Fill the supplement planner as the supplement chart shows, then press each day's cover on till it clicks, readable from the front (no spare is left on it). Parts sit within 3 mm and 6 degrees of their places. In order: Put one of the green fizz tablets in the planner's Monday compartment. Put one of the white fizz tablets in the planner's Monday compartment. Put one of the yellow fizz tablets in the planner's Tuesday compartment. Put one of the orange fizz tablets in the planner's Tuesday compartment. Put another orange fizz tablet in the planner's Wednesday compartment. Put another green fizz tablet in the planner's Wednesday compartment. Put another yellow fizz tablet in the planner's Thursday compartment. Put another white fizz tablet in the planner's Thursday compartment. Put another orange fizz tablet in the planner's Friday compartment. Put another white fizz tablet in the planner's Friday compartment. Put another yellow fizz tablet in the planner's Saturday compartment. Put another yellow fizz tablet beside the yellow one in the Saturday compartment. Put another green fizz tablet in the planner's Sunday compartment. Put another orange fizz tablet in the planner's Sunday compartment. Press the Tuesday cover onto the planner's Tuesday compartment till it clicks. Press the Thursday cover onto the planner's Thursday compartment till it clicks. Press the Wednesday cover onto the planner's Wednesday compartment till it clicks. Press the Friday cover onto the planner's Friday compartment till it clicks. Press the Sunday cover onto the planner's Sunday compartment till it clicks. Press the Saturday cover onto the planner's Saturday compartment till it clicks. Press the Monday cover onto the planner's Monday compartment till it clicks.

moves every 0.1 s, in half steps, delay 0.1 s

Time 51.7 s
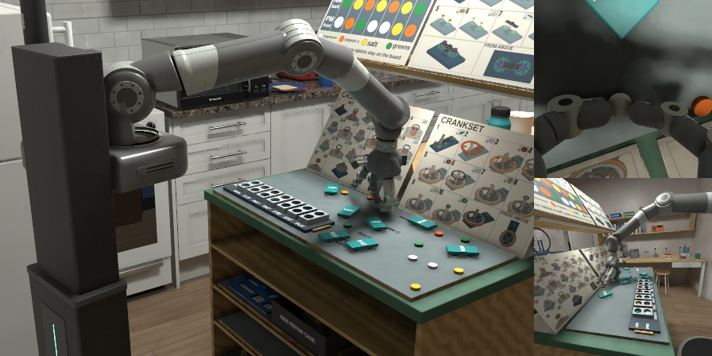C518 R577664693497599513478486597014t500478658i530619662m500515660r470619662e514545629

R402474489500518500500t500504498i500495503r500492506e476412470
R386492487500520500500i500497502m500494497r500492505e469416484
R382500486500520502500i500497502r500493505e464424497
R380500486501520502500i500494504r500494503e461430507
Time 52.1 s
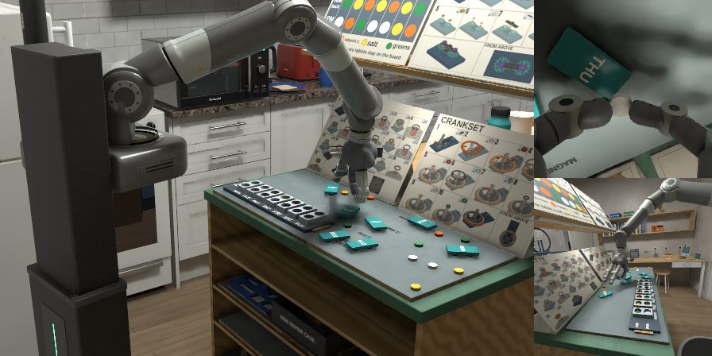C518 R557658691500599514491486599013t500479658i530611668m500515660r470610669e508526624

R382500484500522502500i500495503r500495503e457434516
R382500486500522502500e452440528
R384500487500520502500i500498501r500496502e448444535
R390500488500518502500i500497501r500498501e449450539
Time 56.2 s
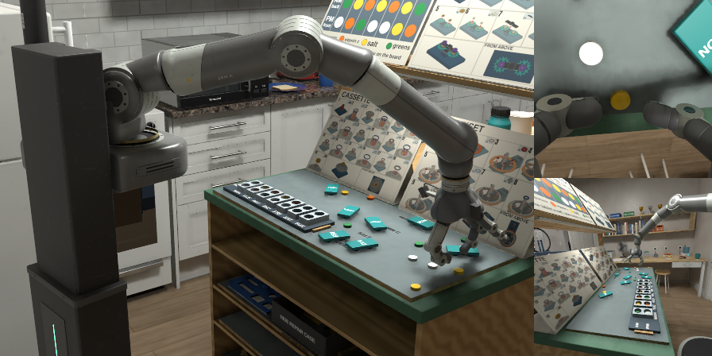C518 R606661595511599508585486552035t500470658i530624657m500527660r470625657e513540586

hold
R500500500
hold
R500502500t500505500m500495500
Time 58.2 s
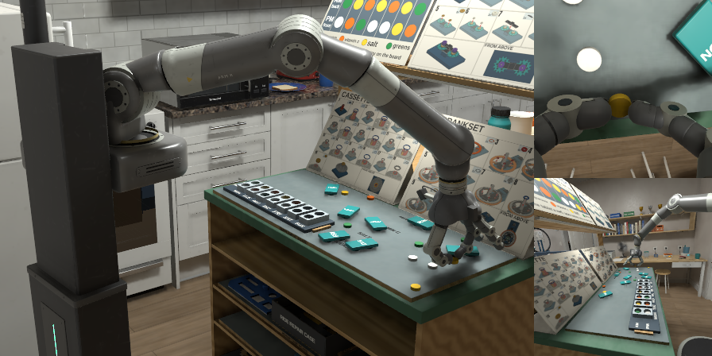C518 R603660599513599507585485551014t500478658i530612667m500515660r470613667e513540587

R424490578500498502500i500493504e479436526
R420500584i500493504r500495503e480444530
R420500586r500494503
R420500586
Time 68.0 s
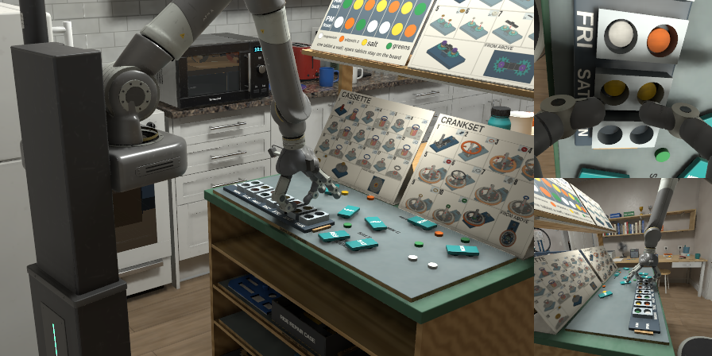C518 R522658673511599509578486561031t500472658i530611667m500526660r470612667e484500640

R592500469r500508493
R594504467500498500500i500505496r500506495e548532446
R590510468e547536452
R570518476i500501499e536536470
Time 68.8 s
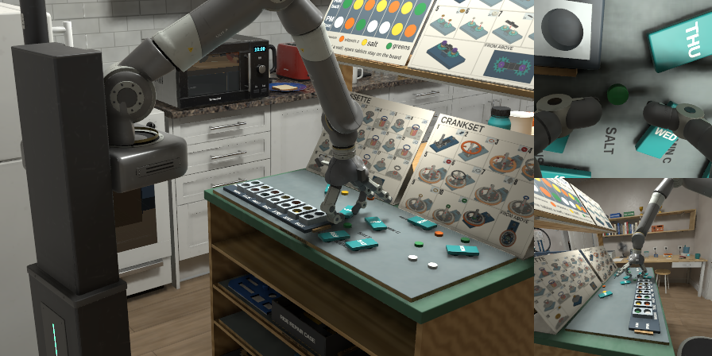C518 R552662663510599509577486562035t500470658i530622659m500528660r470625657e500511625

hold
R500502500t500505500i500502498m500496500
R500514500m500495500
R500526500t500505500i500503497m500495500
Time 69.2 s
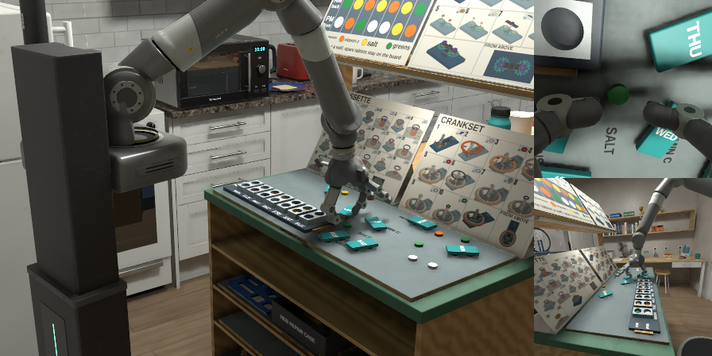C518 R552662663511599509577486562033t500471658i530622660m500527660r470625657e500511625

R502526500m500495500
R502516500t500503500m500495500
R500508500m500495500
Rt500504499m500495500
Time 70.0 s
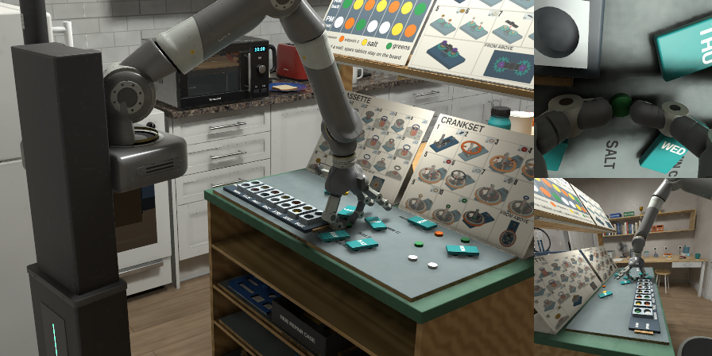C518 R552667663511599509577486562014t500479658i530621660m500516661r470625657e502515626

R500498500t500502498i500499501m500495497r500494506
R500486500i500494504r500493506
R498470501t500504498i500492506m500494497r500492506
R487460503500506500500i500492506r500492506
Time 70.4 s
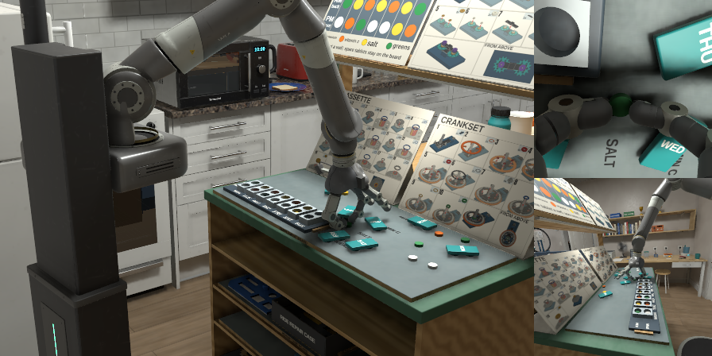C518 R552666663511599509577486562014t500478658i530620661m500515660r470620661e501514626

R471460508500516500500i500492505r500492506
R442474519500534500500i500492505r500492505
R420492526500546500500i500492505r500492505
R426500523500542500500i500492505r500493504
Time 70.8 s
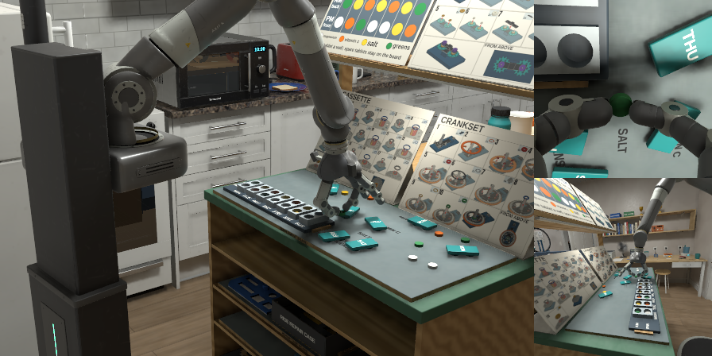C518 R545658665512599508585486551014t500479658i530609669m500515660r470610668e494506630

R449500515498530500500i500493504r500493504
R476506507498514501500
R493514502
hold
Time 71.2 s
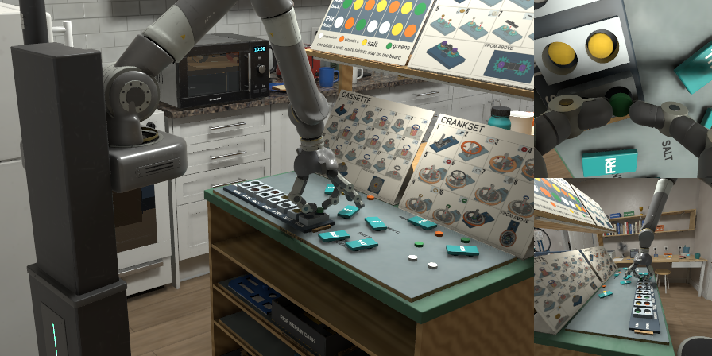C518 R533659668514599504594486529014t500479658i530601673m500515660r470601673e486502642

hold
hold
hold
Rt500503499m500495498
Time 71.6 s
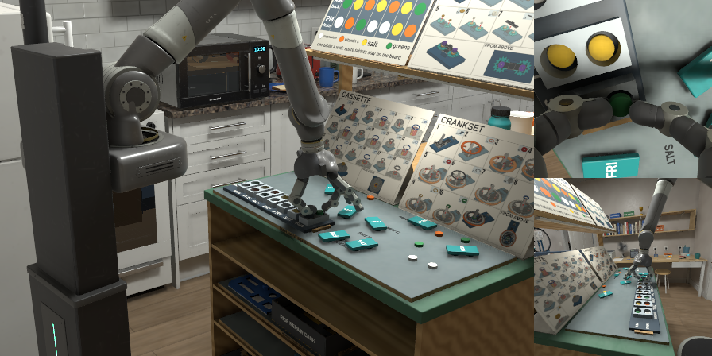C518 R534660668513599504594486530014t500479658i530600674m500515660r470600674e487503642

R500498500t500501499m500498499
Rt500499500m500501500
R500496500t500498500m500502500
R501494502500502500500t500496500m500504500
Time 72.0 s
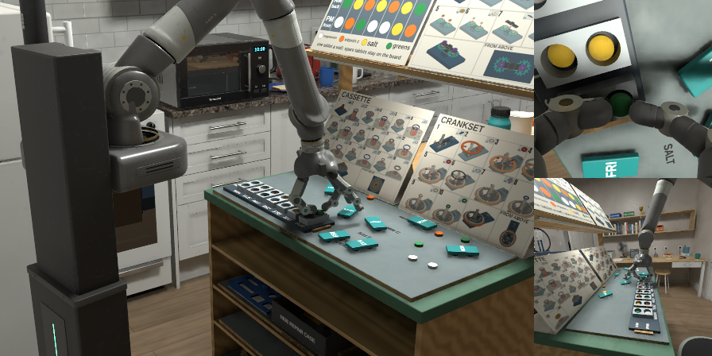C518 R534660668513599504594486530014t500478658i530600674m500515660r470600674e486503642

R506490508500506500500t500490501i500511494m500512500r500511494
R525490526500520500500t500493500i500516490r500516490
R544494550500538500500i500516489r500516489
R560498568500550500500i500513490r500512491
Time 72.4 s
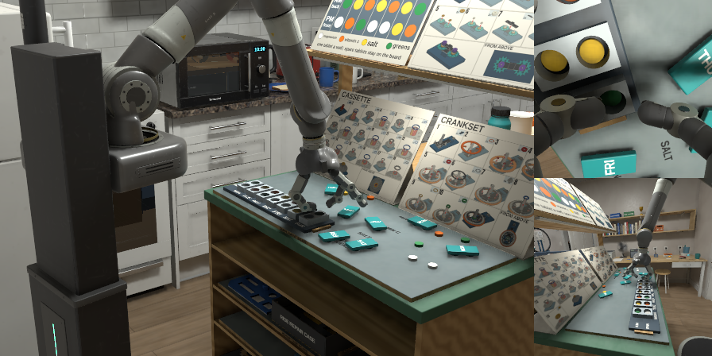C518 R536658671514599503596486523031t500471658i530610669m500525660r470610669e485503644

R570500578500558500500i500509493r500509493
R573500583500562498500i500506495r500506495
R573500583500562498500r500503497e505568565
R571500581500558498500
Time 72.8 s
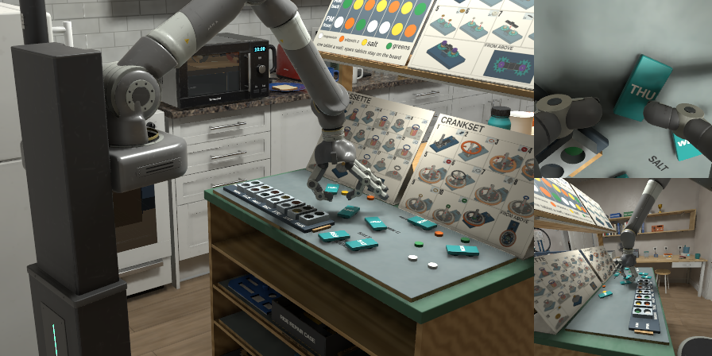C518 R551658687513599497597487479035t500470658i530623658m500528661r470623658e485514658

R569500574500554498500i500501499r500503497
R562502566500548498500
R554504558500542498500
R549508553500540498500
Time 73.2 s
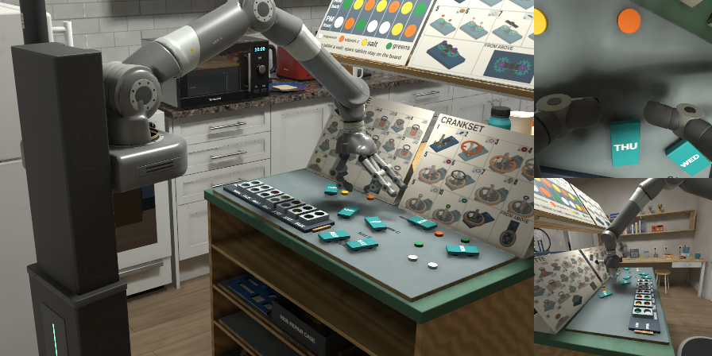C518 R565658704510599492579487441035t500470658i530624657m500528661r470622660e488532669

R543514545500534498500
R534520537500524498500
R520516521500514498500
hold
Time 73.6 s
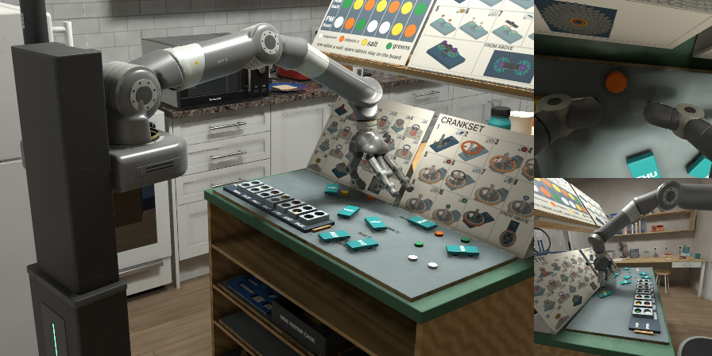C518 R574661714508599488561486422035t500470658i530625657m500528661r470622659e492554673

R502498500502500499500
hold
hold
hold
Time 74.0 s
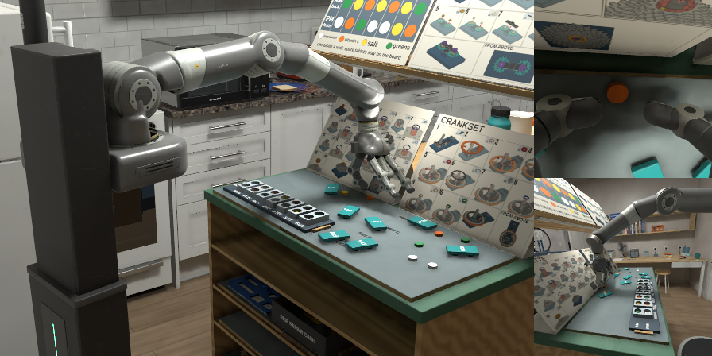C518 R575661715508599489559486421035t500470658i530625657m500528661r470622659e493556673

R500516500t500505500m500494500r500502498
R500528500
R500528500m500494500
R501516502t500503500m500494500
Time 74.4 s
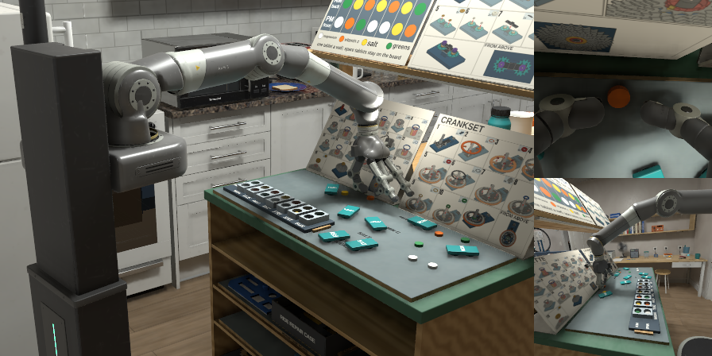C518 R575665715508599489559486421028t500473658i530625657m500524661r470622660e493559673

R498510500t500503500m500494500
Rt500503500m500494500
Rt500504500m500494500
Rt500504500m500494500
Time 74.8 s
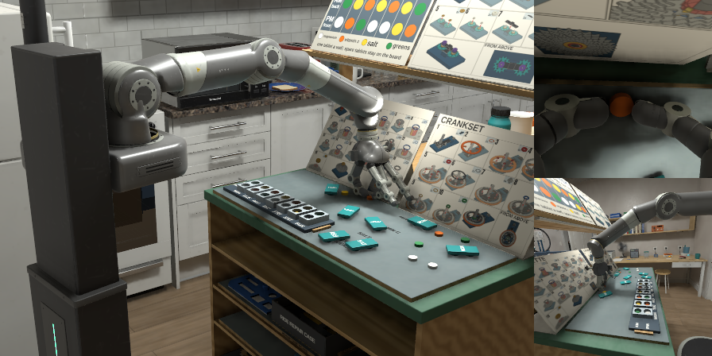C518 R575667715508599489559486421018t500476658i530625657m500517661r470621660e493560673

Rt500501499m500499499
Rt500501498i500498501m500497497r500502498
R500498498t500502497i500493506m500495496r500498501
R499484498t500502498i500493506r500495504
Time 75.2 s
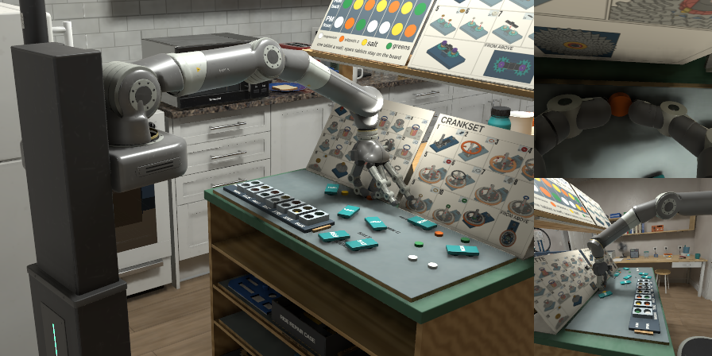C518 R575667715508599489559486421014t500477658i530624657m500515660r470621660e493560673

R494468492t500503499i500492506m500494498r500495504
R478464478i500492506m500495498r500497502
R464466463i500492505r500499501
R454472452i500492505
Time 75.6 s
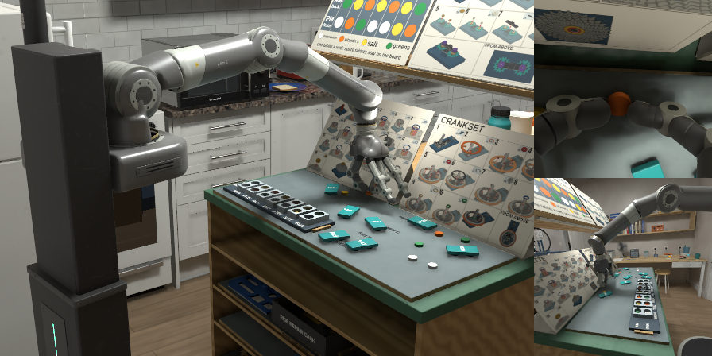C518 R573662712509599489559486421014t500477658i530614665m500514660r470612668e491551673

R446484442i500492505r500501499
R437496436i500493504
R429500427t500504498i500493504m500495498
R419500417
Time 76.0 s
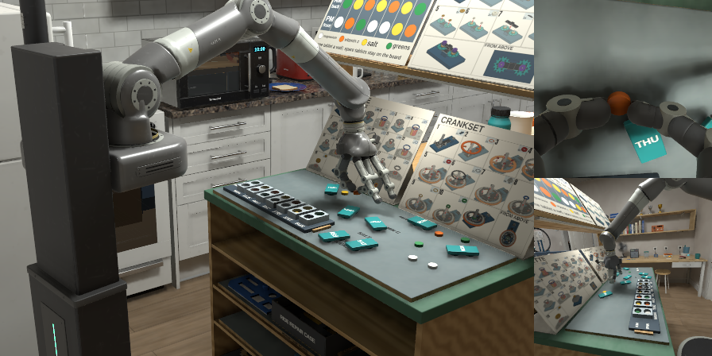C518 R562658700509599490559486421014t500477658i530605671m500514660r470608670e485530672

R415498410
R411500407
R413500409
R415500410e480446464
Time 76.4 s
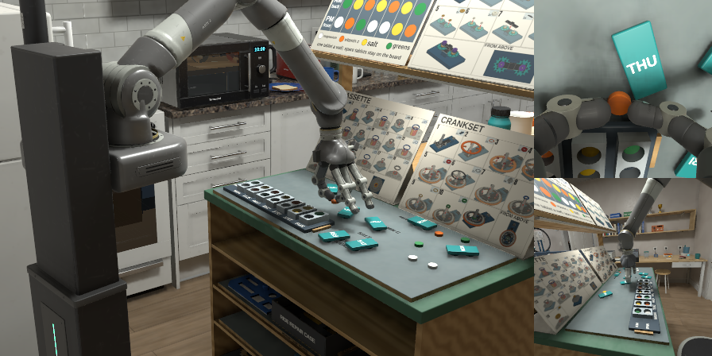C518 R543658681509599490559486421013t500477658i530601673m500514660r470606671e478513666

R428500423e485458468
R448500444e490474481
R471504468e496490493
R490512489e504504501
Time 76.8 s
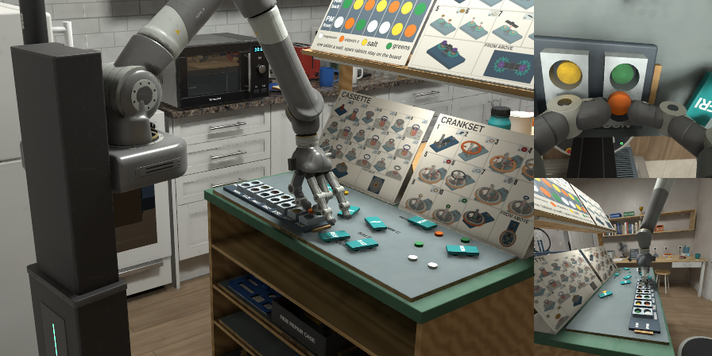C518 R527658664509599490560486421014t500477658i530600673m500514660r470606671e474503659

R499512498
R500506500
hold
hold
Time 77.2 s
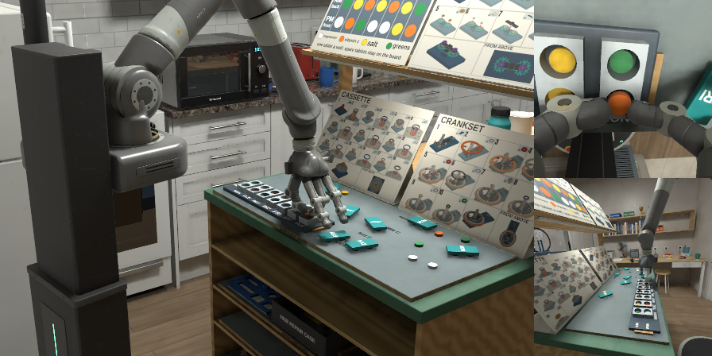C518 R526660663509599489559486421014t500477658i530600673m500514660r470606671e475504659

Rt500502499m500497499r500502499
R502498500t500501500m500499500r500501500
Rt500498500m500502500
R500494500t500497500m500503500
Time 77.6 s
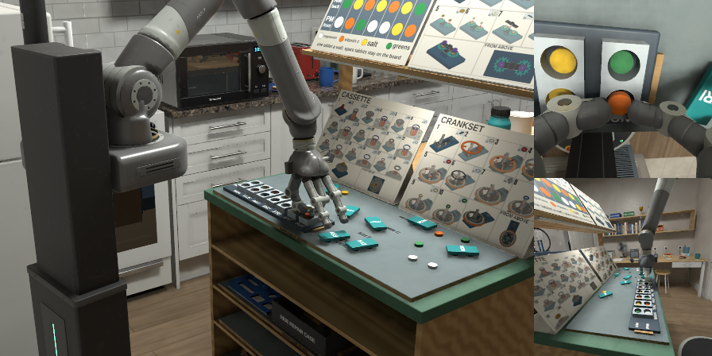C518 R526660663508599489559486421014t500477658i530600673m500514661r470607671e475504660

R500482500t500495500i500502499m500506500r500501499
R500468500t500491500i500512493m500512499r500509494
R499456498t500495500i500516490m500510500r500507495
R499454498i500515490m500507500r500514490
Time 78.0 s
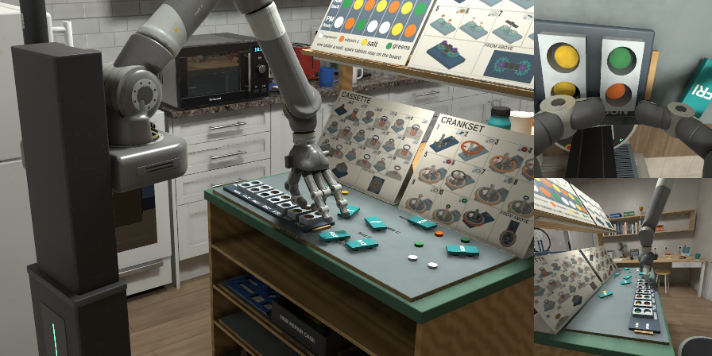C518 R526655663509599489559486421029t500471658i530607670m500523660r470608670e473502658

R500470500i500512491r500510493
Ri500509493
Rr500506495
Rr500507494
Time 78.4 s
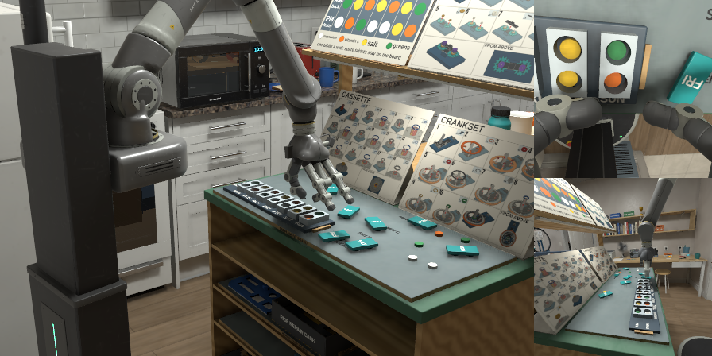C518 R526649663509599489559486421034t500470658i530623658m500527660r470618663e469497656

Rt500497500i500501499m500504500
R500500498t500492504m500512508
R503500497t500487513m500519518
R506500491t500476517m500518514r500501499
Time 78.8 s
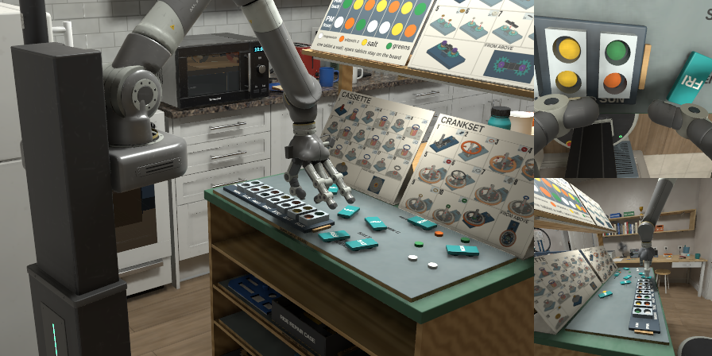C518 R526649663508599489559486421047t500465660i530624657m500536666r470624658e469497656

R507500489498500500500m500515508
R509500488
R509500490
R509500488500500498500
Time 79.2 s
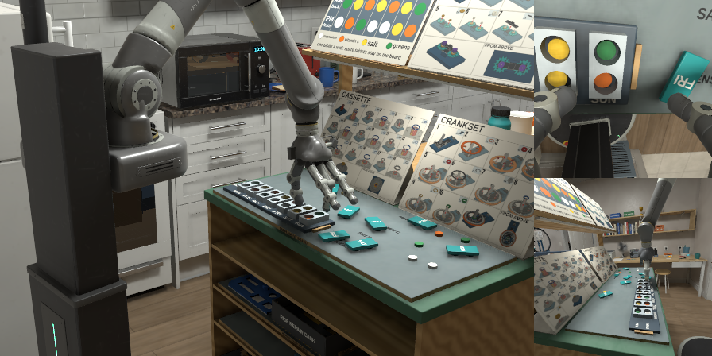C518 R528650660509599488559485421088t500442677i530625657m500554678r470625657e470498656

R509500488499500498500t500501499
R509500488
R509500490
R509500488
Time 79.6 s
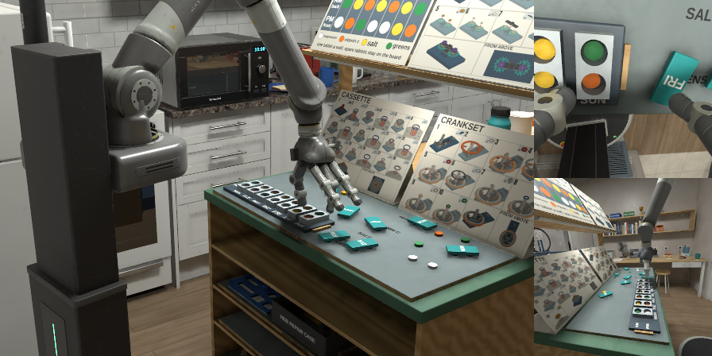C518 R530650658510599487559484421088t500443676i530625657m500554678r470625657e471498655

R509498488
R509500490498500500500
R509500490
R509504488499500498500
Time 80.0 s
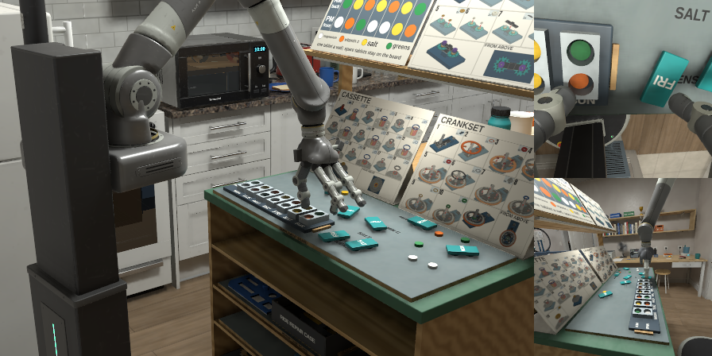C518 R532650655510599487559484421088t500443676i530625657m500554678r470625657e472498654

R509506488
R506510491
R503514495
R502522499
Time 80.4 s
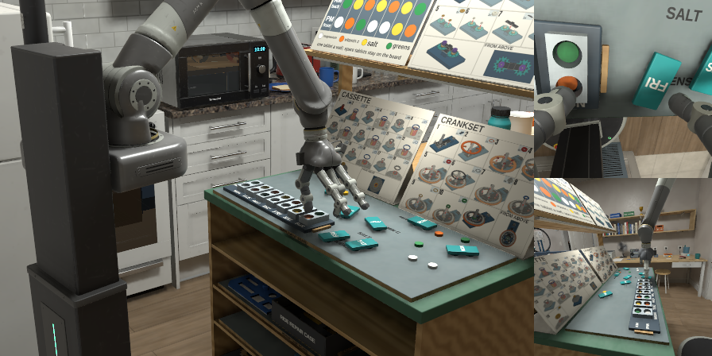C518 R534651653511598486559483421088t500443676i530625657m500554678r470625657e474499654

R500524500
R500520500
R500514498
R501506496
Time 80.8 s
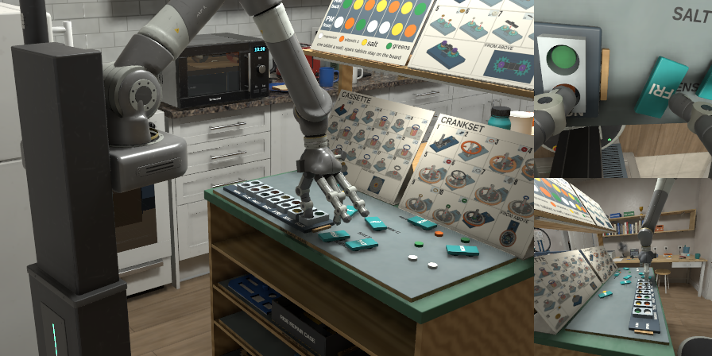C518 R534656653511598486559483421088t500443676i530625657m500554678r470625657e476502655

R502500492
R502486492
R500470500
R491474520
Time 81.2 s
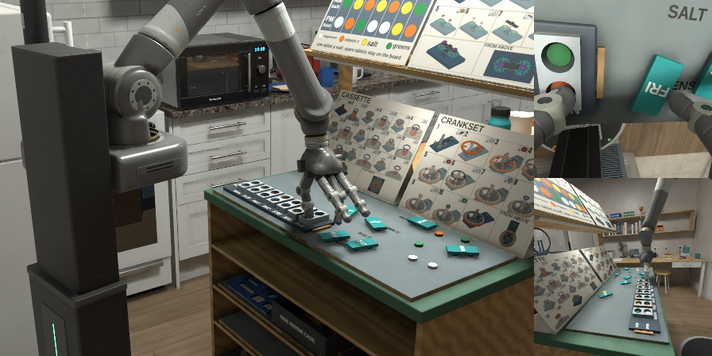C518 R534654652511599487559483421088t500443676i530625657m500554678r470625657e477502654

R481488545
R470494581
R457496609
R450500622
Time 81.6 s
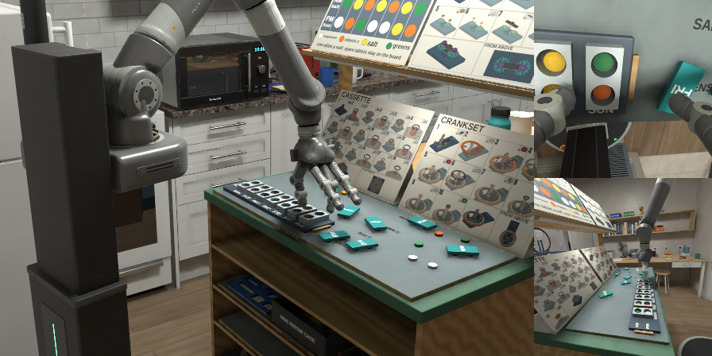C518 R529651665511599487559483421088t500443676i530625657m500555678r470625657e470500659

R451504618e456518553
R464506590e470516538
R478506556e482514524
R490516526e497514514
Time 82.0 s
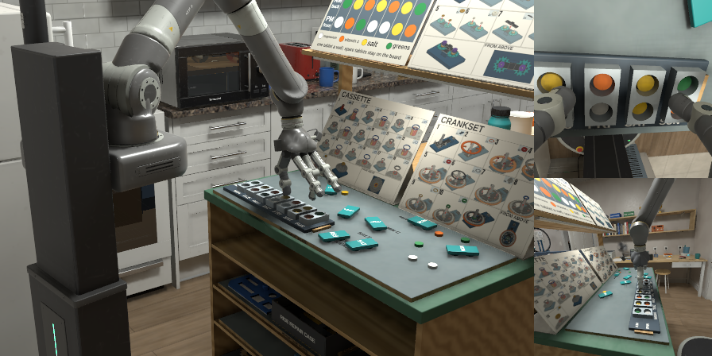C518 R520652688511598486559482421088t500443676i530625657m500555678r470625657e460504671

R498524508
R500522500
R500514498
R502506499
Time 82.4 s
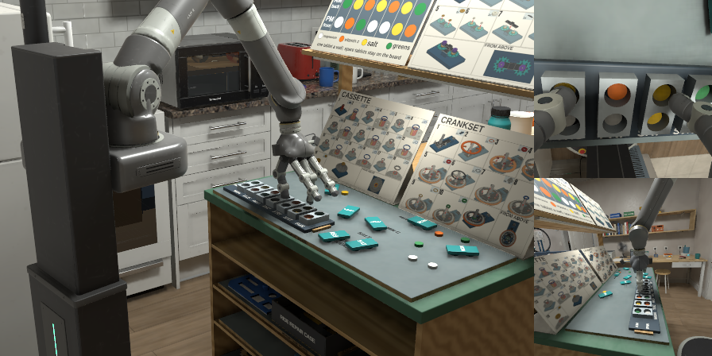C518 R519656690511598486559483421088t500444676i530625657m500555678r470625657e460507673

R507500498t500499500
R507486498
R500470500
R471470508
